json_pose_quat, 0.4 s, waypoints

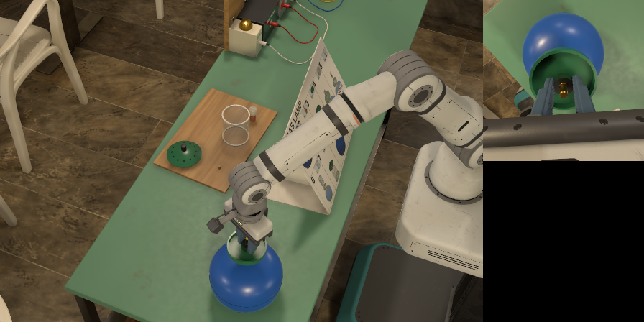R 485 442 202, 0 0 -100, 89 -46 0, 24. Base. Camera 227 1174 1414, 23 -60 -76, -93 -37 1
{"arm": {"position": [0.485, 0.442, 0.202], "rotation": [0.002, 0.856, 0.518, 0.000], "gripper": 0.024}, "base": [0.000, 0.000, 0.000]}

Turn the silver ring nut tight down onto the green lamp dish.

{"arm": {"position": [0.485, 0.442, 0.203], "rotation": [0.004, 0.856, 0.517, 0.003], "gripper": 0.036}}
